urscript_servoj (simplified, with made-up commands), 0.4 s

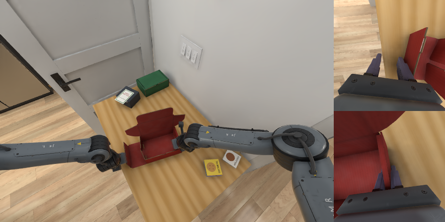R joints 84 16 -122 87 -40 -22 -43, 546 -39 21, 39 15 -91, 36 -93 0, 13. L joints 85 48 -122 114 -56 -32 -7, 416 264 25, 25 9 -97, 36 -93 1, 45. Torso joints 509. Base. Head 4 55. Camera 232 4 772, 58 4 -82, 6 -100 0
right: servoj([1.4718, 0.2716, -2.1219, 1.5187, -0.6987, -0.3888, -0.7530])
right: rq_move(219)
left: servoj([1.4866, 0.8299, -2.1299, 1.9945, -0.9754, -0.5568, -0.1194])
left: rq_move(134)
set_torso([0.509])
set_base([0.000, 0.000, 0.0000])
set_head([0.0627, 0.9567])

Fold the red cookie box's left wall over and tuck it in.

right: servoj([1.4725, 0.2755, -2.1227, 1.5252, -0.6936, -0.3953, -0.7537])
right: rq_move(232)
left: servoj([1.5399, 0.8053, -2.0845, 2.0374, -1.0709, -0.5121, -0.0293])
left: rq_move(133)
set_torso([0.507])
set_base([0.000, 0.000, 0.0001])
set_head([0.0609, 0.9563])
